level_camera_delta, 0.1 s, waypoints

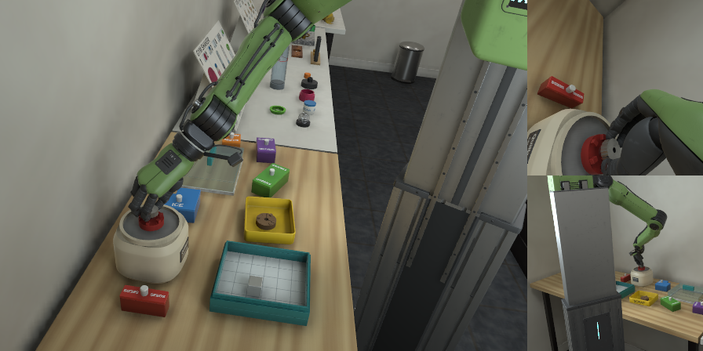R -171 541 686, -33 93 18, -56 -3 -83, 22, tips 15 27 124, 24 65 126, 6 65 125, -10 41 64. Base. Camera 683, 5 54 84, 100 -10 0

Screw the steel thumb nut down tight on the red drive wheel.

R498500500479597486485t503514496i499493498m500495498r500500496 B500500500
